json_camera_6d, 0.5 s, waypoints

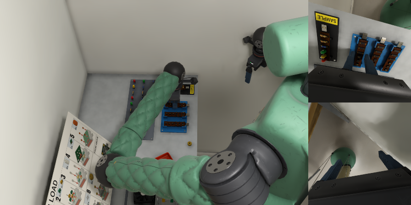R 444 -133 1781, 5 59 80, 68 -61 41, 110. L 94 0 1822, 6 59 80, -7 81 -59, 30. Base. Camera 2359, -6 -59 -80
{"right": {"position": [0.444, -0.133, 1.781], "rotation": [-0.736, -0.524, 0.429, 0.676, -0.612, 0.411], "gripper": 0.110}, "left": {"position": [0.094, 0.000, 1.822], "rotation": [0.996, 0.024, -0.091, -0.073, 0.806, -0.587], "gripper": 0.030}, "base": [0.000, 0.000, 0.000]}

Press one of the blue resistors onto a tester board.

{"right": {"position": [0.444, -0.132, 1.780], "rotation": [-0.736, -0.525, 0.428, 0.676, -0.612, 0.411], "gripper": 0.110}, "left": {"position": [0.053, -0.051, 1.837], "rotation": [0.806, 0.447, -0.387, -0.588, 0.671, -0.451], "gripper": 0.014}, "base": [0.000, 0.000, -0.001]}
